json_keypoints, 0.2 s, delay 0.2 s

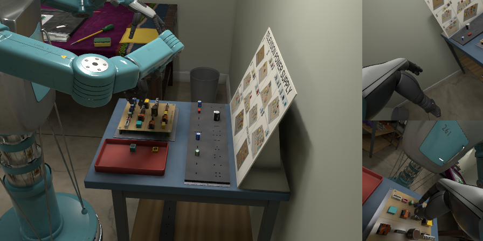R 426 -81 83, 0 -1 -100, -88 47 0, 6, tips 15 32 125, 16 62 126, 7 43 74. L 470 261 169, 0 0 -100, -100 0 0, 96, tips 15 12 123, 21 -106 124, 4 -106 125. Base. Camera 455 -1037 654, 10 82 -56, 99 -11 2
{"right": {"points": [425.8, -80.4, 203.3, 437.4, -87.3, 83.3, 414.5, -75.2, 83.2], "thumb": [14.9, 31.6, 124.5], "index": [15.7, 61.8, 125.6], "middle": [6.7, 43.2, 73.7]}, "left": {"points": [470.5, 261.1, 289.4, 412.4, 261.1, 169.5, 528.4, 261.2, 169.4], "thumb": [15.2, 12.0, 123.1], "index": [21.2, -105.7, 124.2], "middle": [4.1, -106.2, 125.3]}, "base": [0.0, 0.0, 0.000]}

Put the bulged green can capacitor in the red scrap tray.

{"right": {"points": [416.9, -24.5, 200.5, 425.5, -33.9, 80.5, 408.5, -14.2, 80.6], "thumb": [14.7, 31.8, 124.5], "index": [15.2, 61.6, 125.6], "middle": [6.6, 43.7, 74.0]}, "left": {"points": [470.3, 261.0, 289.5, 412.3, 261.0, 169.5, 528.3, 261.1, 169.5]}, "base": [0.1, 0.0, 0.000]}
